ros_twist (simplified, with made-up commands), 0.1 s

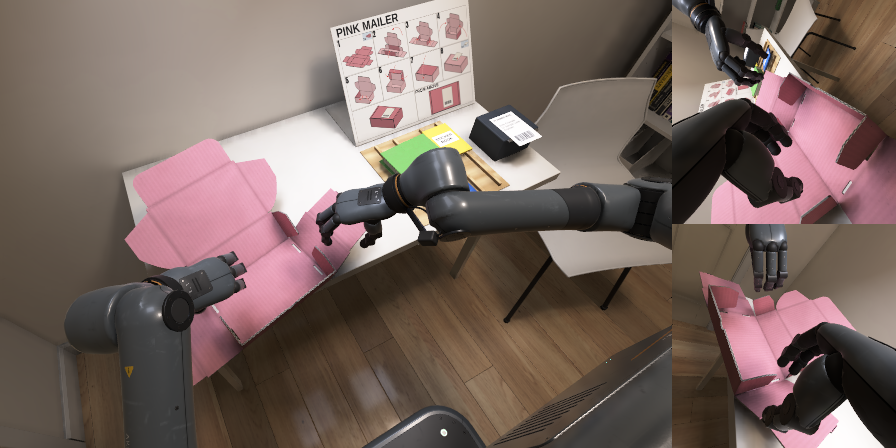R 500 22 914, 11 12 -99, 57 81 17, 52, tips 17 13 123, 27 81 125, 6 81 124, -13 40 67. L 516 273 918, 49 3 -87, -5 100 0, 39, tips 16 -19 123, 26 -75 125, 6 -74 125, -15 -75 121. Base. Camera 167 225 1501, 52 -28 -81, -48 -88 0

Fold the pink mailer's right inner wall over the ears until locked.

right_twist: {linear: {x: -0.010, y: 0.083, z: -0.008}, angular: {x: -0.09, y: 0.13, z: -0.76}}
right_gripper: {position: 0.052}
right_thumb: {thumb_x: 0.000, thumb_y: 0.000, thumb_z: 0.000}
right_index: {index_x: 0.000, index_y: 0.000, index_z: 0.000}
right_middle: {middle_x: 0.000, middle_y: 0.000, middle_z: 0.000}
right_ring: {ring_x: 0.000, ring_y: 0.000, ring_z: 0.000}
left_twist: {linear: {x: 0.174, y: -0.041, z: 0.000}, angular: {x: 0.00, y: 0.59, z: -0.18}}
left_gripper: {position: 0.039}
left_thumb: {thumb_x: 0.010, thumb_y: -0.004, thumb_z: -0.003}
left_index: {index_x: 0.000, index_y: 0.000, index_z: 0.000}
left_middle: {middle_x: 0.000, middle_y: 0.000, middle_z: 0.000}
left_ring: {ring_x: 0.000, ring_y: 0.000, ring_z: 0.000}
cmd_vel: {linear: {x: 0.000, y: 0.000}, angular: {z: 0.00}}
